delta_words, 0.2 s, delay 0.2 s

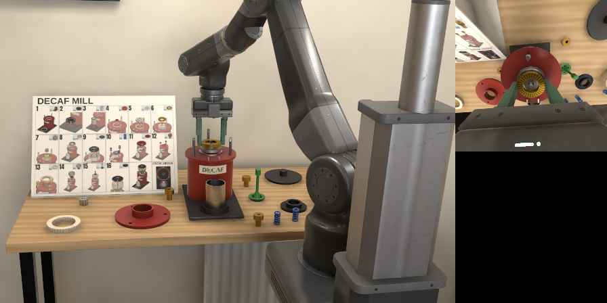R -32 476 1526, 0 100 -2, 99 0 17, 56. Base. Camera 652, 1 32 95, 100 -3 0

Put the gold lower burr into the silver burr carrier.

R down 7 tipaway 0 close 6 B500500500
